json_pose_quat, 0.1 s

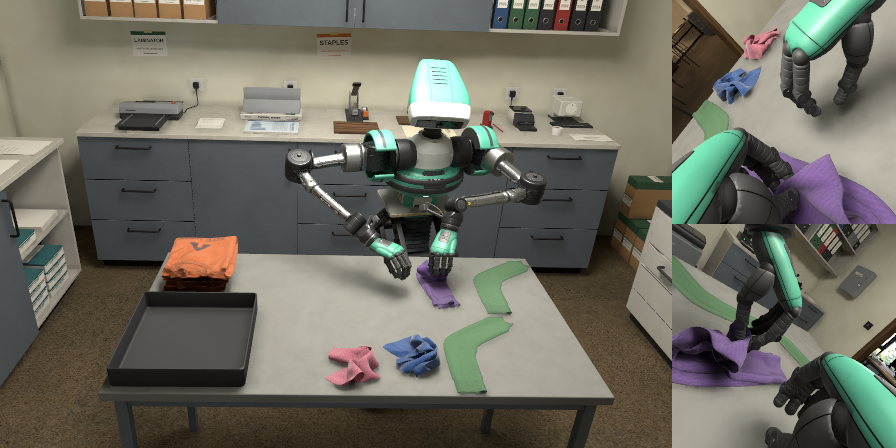R 476 -249 54, 27 26 -93, 66 65 38, 20, tips 15 29 124, 21 65 125, 4 65 125, -12 65 121, -28 68 110. L 480 -127 60, -2 2 -100, -76 65 3, 0, tips 19 -43 122, 23 -60 127, 4 -56 125, -13 -50 122, -28 -52 109. Base. Camera 1974 -877 1012, -87 23 -44, 25 97 3
{"right": {"position": [0.476, -0.249, 0.054], "rotation": [0.076, 0.380, 0.905, 0.178], "gripper": 0.020, "thumb": [0.015, 0.029, 0.124], "index": [0.021, 0.065, 0.125], "middle": [0.004, 0.065, 0.125], "ring": [-0.012, 0.065, 0.121], "little": [-0.028, 0.068, 0.110]}, "left": {"position": [0.480, -0.127, 0.060], "rotation": [0.006, 0.420, -0.907, -0.012], "gripper": 0.000, "thumb": [0.019, -0.043, 0.122], "index": [0.023, -0.060, 0.127], "middle": [0.004, -0.056, 0.125], "ring": [-0.013, -0.050, 0.122], "little": [-0.028, -0.052, 0.109]}, "base": [0.000, 0.000, 0.000]}

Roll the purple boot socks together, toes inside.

{"right": {"gripper": 0.021, "thumb": [0.015, 0.030, 0.124], "index": [0.021, 0.065, 0.126], "ring": [-0.012, 0.066, 0.121], "little": [-0.028, 0.067, 0.109]}, "left": {"position": [0.475, -0.122, 0.074], "rotation": [-0.005, 0.420, -0.907, 0.015], "thumb": [0.019, -0.066, 0.111], "index": [0.020, -0.038, 0.118], "middle": [0.005, -0.048, 0.121]}}
